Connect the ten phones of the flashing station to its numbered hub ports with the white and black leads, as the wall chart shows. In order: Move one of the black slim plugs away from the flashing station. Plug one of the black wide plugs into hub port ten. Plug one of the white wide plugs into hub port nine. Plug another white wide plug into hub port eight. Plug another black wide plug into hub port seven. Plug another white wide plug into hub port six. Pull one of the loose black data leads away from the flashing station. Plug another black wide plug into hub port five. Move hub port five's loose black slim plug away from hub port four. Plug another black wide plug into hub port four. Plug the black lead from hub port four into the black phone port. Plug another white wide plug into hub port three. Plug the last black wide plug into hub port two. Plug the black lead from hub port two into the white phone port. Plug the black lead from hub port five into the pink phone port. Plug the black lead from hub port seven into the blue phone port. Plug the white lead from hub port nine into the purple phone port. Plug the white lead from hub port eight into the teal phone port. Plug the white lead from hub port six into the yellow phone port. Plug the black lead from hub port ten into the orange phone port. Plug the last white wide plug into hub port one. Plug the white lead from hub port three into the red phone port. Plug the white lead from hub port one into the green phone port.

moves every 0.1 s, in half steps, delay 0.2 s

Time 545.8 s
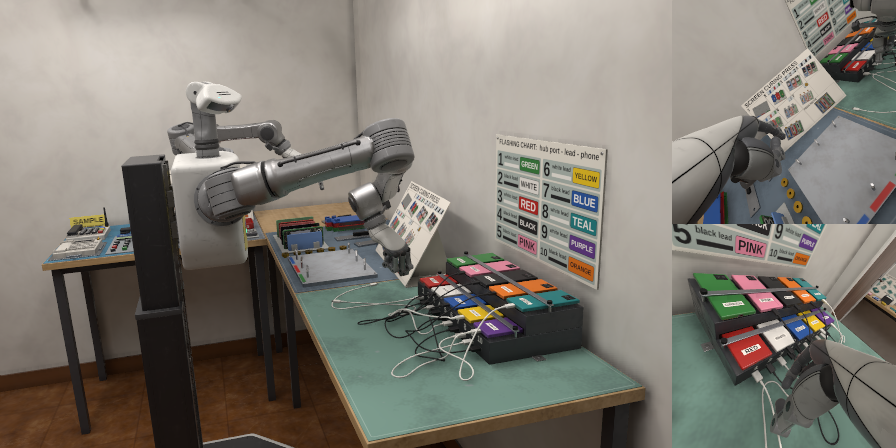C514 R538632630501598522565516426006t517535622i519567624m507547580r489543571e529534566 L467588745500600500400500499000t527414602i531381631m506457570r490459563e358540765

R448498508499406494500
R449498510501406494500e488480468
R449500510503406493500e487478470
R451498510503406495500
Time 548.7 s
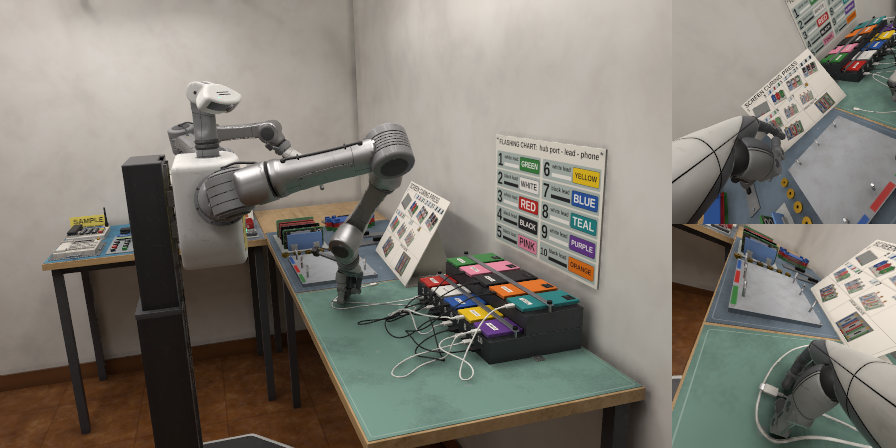C514 R499657641483598493532512594006t517535622i519567623m507547580r489543571e530538574 L467588745500600500400500499000t527414602i531381631m506457570r490459563e358540765

Ri500496501
Rt501504501
Rt501504501i501496501
Rt501504500i501496500
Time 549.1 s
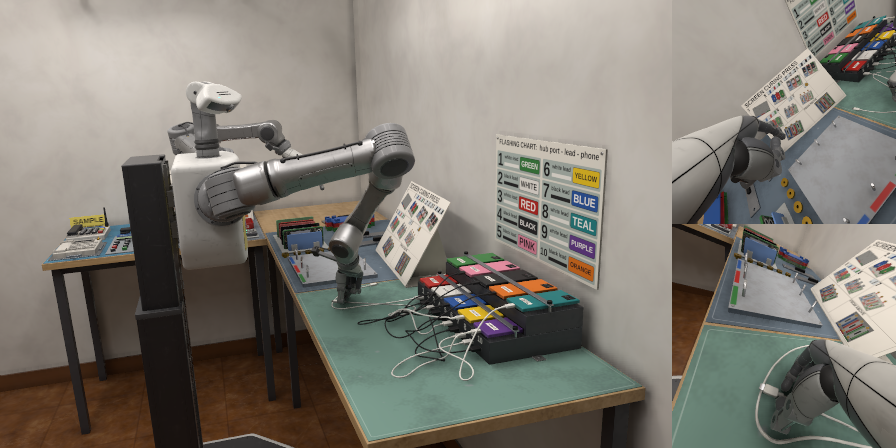C514 R499657641483598493532512594001t518538622i519563623m507547580r489543571e530538574 L467588745500600500400500499000t527414602i531381631m506457570r490459563e358540765

Rt501506500i500496501
Rt501505500i500496501
Rt500501499i499500500
Rt501505498i501496498m500500499r500500499
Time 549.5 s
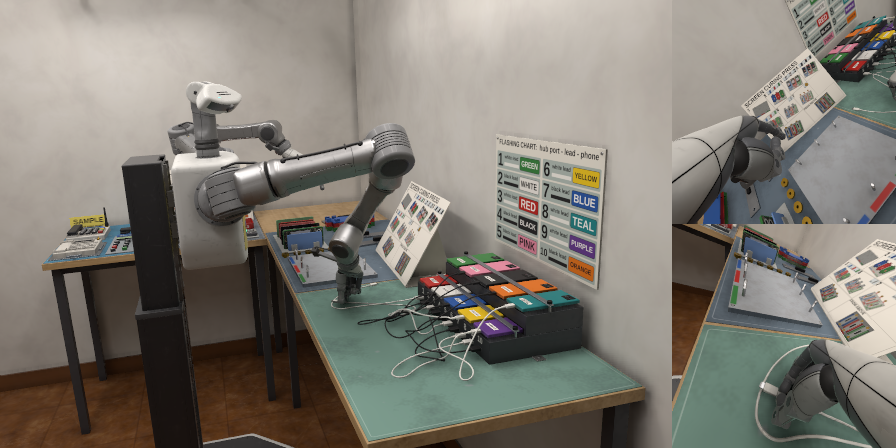C514 R499657641483598493532512594000t518543623i519559624m507547580r489543571e530539574 L467588745500600500400500499000t527414602i531381631m506457570r490459563e358540765

R499502496t501507497i501494497m500500497r500500497
Rt501507498m500500496
Rr500500497
Rm500500497r500500497
